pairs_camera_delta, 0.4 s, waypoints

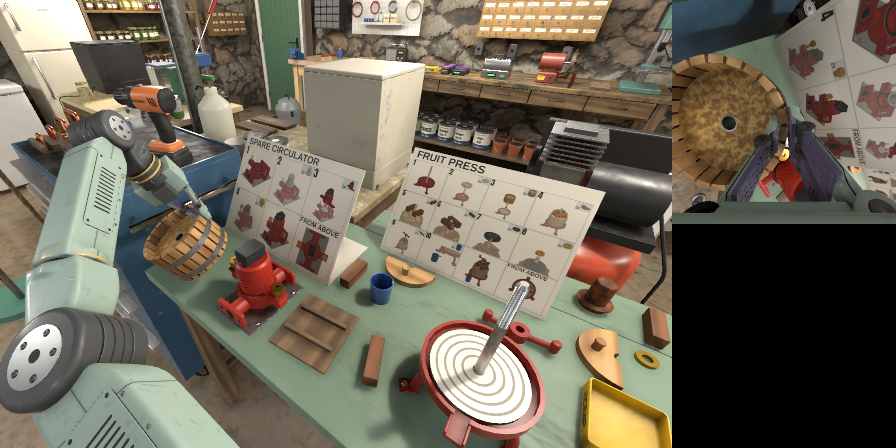R -324 -27 696, 27 50 82, 80 -59 9, 9. Base. Camera 562, 0 -82 -58

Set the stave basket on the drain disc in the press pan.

position x=+9 y=-53 z=-151 rotation rx=-0.8 ry=+11.9 rz=+11.1 grip=-8 | base forward=+0 left=+0 turn_left=+0.0
